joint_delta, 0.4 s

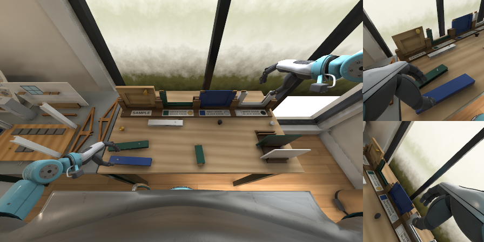R joints 29 66 -11 116 70 -65 9, 485 -336 319, 19 8 -98, 91 37 20, 43, tips 15 18 124, 23 76 125, 6 76 125. L joints -36 38 17 122 63 -47 4, 290 312 76, -3 -42 -91, -100 5 1, 48, tips 15 -15 124, 24 -78 125, 7 -79 125. Torso joints 387. Base. Head 0 56. Camera 114 0 631, 56 0 -83, 0 -100 0

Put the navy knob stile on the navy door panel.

R500500500500500500500499t500500500i500500500m500500500 L503496491483506515480499t500500500i500500500m500500500 B500500500
